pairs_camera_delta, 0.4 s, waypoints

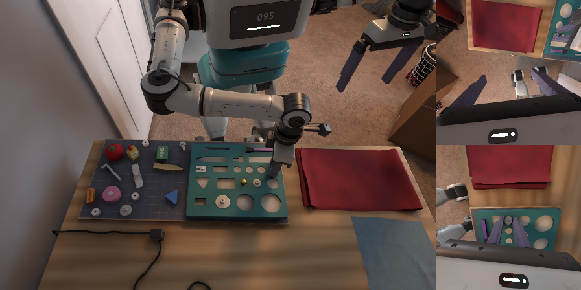R 171 69 748, 0 56 83, -19 81 -55, 26. L 394 -170 660, 0 56 83, -97 19 -13, 128. Camera 702, 0 -56 -83

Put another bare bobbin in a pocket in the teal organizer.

R: position x=-19 y=-16 z=-17 rotation rx=+0.0 ry=+0.0 rz=+0.0 grip=+4 | L: position x=+0 y=+0 z=+0
